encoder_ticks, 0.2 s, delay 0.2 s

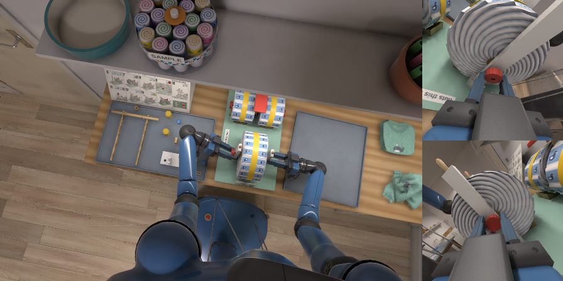R joints 15 7 60 90 -104 -82, 441 -87 131, 4 100 9, 87 1 -49, 35. L joints 12 8 76 65 -109 -75, 431 97 117, -17 -92 -36, -89 -1 46, 35. Torso joints 837. Base. Camera 208 147 1312, 22 4 -98, 19 -98 0
2218,2133,2735,3072,868,1113,35,2190,2137,2917,2791,805,1198,35,837,0,0,2048

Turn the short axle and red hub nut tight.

2217,2135,2732,3072,867,1160,28,2190,2133,2925,2789,811,1181,29,837,0,0,2048
